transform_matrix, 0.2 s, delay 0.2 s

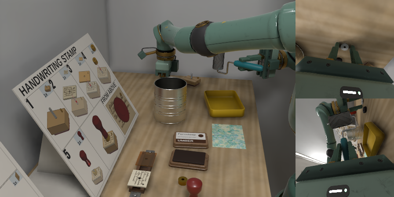R 347 -101 945, 64 77 0, 1 0 -100, 21. L 589 5 833, 0 0 -100, 30 -95 -1, 35. Base. Camera -19 1025 1361, 50 -75 -43, -83 -55 -1
right matrix: 0.769 0.012 0.639 0.347 -0.639 -0.005 0.769 -0.101 0.012 -1.000 0.004 0.945; gripper: 0.021
left matrix: 0.952 0.305 -0.004 0.589 0.305 -0.952 0.005 0.005 -0.002 -0.006 -1.000 0.833; gripper: 0.035
base: 0.000 0.000 0.000

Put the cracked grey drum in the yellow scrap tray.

right matrix: 0.769 0.014 0.639 0.347 -0.639 -0.004 0.769 -0.101 0.013 -1.000 0.006 0.946; gripper: 0.000
left matrix: 0.980 0.181 0.088 0.584 0.183 -0.983 -0.015 0.000 0.084 0.031 -0.996 0.881
